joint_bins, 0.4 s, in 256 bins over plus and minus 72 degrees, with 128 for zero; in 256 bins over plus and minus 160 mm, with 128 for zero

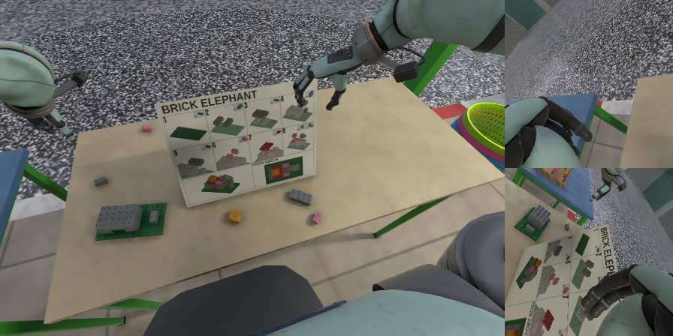R joints 80 98 -67 120 135 -62 -7, 419 -260 314, 0 0 -100, 51 86 0, 44, tips 12 11 104, 18 67 105, 3 67 105. L joints 118 56 -126 95 102 -78 138, 567 290 225, -1 -1 -100, -60 -80 1, 33, tips 12 -8 104, 12 -70 105, 5 -37 62. Torso joints 269. Base. Camera 116 -23 604, 53 -19 -83, -29 -96 3

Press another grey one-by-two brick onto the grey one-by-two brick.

128 128 128 128 128 128 128 139 128 128 128 128 128 128 128 128 128 109 104 122 96 154 118 163 103 128 128 128 128 128 128 128 128 128 128 128 128 128
